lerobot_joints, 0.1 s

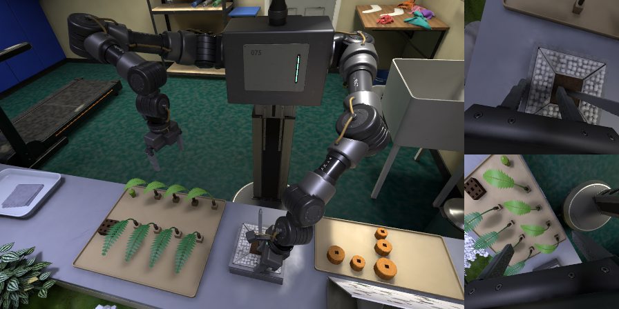R joints 124 50 -129 133 -68 7 -79, 398 -339 270, 0 0 -100, -92 40 0, 110. L joints 84 -1 -126 52 -34 28 -116, 623 -5 78, -3 -41 -91, -100 8 0, 57. Torso joints 776. Base. Camera 993 24 845, -73 -17 -66, -17 98 -7
{"right_j1.pos": 123.7, "right_j2.pos": 50.2, "right_j3.pos": -128.7, "right_j4.pos": 133.1, "right_j5.pos": -67.6, "right_j6.pos": 7.2, "right_j7.pos": -79.5, "right_grip.pos": 100, "left_j1.pos": 83.7, "left_j2.pos": -0.7, "left_j3.pos": -126.1, "left_j4.pos": 52.2, "left_j5.pos": -34.3, "left_j6.pos": 28.1, "left_j7.pos": -116.3, "left_grip.pos": 51, "t1.pos": 776.1, "forward.pos": 0.0, "left.pos": 0.0, "turn_left.pos": 0.0}

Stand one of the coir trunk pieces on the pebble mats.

{"right_j1.pos": 123.6, "right_j2.pos": 50.1, "right_j3.pos": -128.7, "right_j4.pos": 133.1, "right_j5.pos": -67.6, "right_j6.pos": 7.3, "right_j7.pos": -79.4, "right_grip.pos": 100, "left_j1.pos": 86.2, "left_j2.pos": 1.6, "left_j3.pos": -126.4, "left_j4.pos": 51.1, "left_j5.pos": -35.0, "left_j6.pos": 32.1, "left_j7.pos": -117.2, "left_grip.pos": 51, "t1.pos": 776.1, "forward.pos": 0.2, "left.pos": 0.0, "turn_left.pos": 0.0}
